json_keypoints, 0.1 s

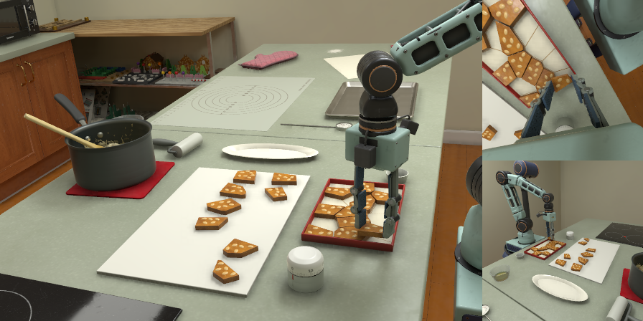R 248 52 57, 1 0 -100, -93 36 -1, 46. Base. Camera 130 945 574, 36 -85 -39, -93 -36 -8
{"arm": {"points": [247.4, 51.5, 176.8, 278.8, 40.0, 57.0, 217.6, 63.6, 56.6]}, "base": [0.0, 0.0, 0.000]}

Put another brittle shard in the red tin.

{"arm": {"points": [237.4, 49.1, 172.8, 266.6, 38.1, 53.0, 209.7, 59.8, 52.6]}, "base": [0.0, -0.2, 0.000]}
